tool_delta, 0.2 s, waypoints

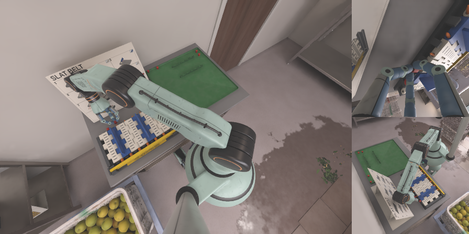R -362 643 243, 33 84 -44, 49 -55 -68, 5, tips 0 -3 144, 14 7 146, -12 6 146. Base. Head -34 68. Camera 1481, 0 92 38, 100 0 0

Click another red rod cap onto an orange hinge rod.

R500500500500500500495t500503499i484496492m515497492 B500500500 E501500
